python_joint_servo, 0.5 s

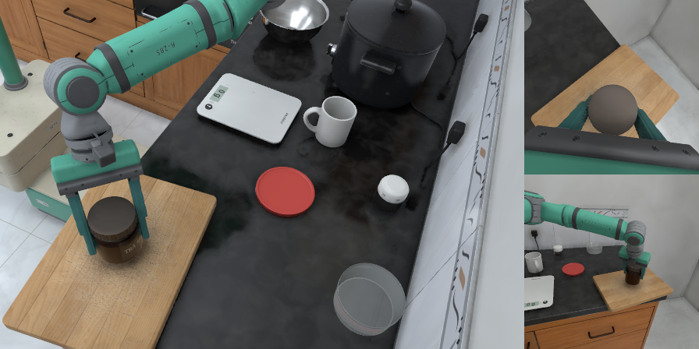R joints 2 84 101 113 125 77 -78, 438 -493 880, 31 -28 -91, -68 -73 -1, 79. Camera 761 -801 1603, -17 60 -78, 91 40 11
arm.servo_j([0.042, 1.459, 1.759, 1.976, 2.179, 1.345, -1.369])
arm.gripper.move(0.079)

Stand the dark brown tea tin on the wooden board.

arm.servo_j([0.050, 1.432, 1.781, 1.957, 2.214, 1.328, -1.373])
arm.gripper.move(0.069)
